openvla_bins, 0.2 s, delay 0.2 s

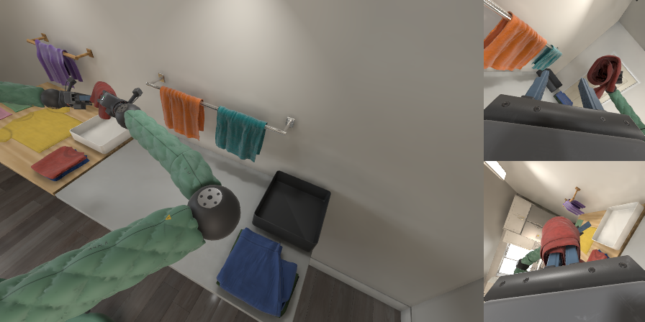R -526 -254 884, -69 -49 53, 46 26 85, 6. L -632 -276 1009, 100 0 0, 0 15 -99, 58. Base. Camera 1011, 9 -71 -70

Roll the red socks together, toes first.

128 128 128 128 128 128 9 128 125 127 111 109 123 153 128 128 128
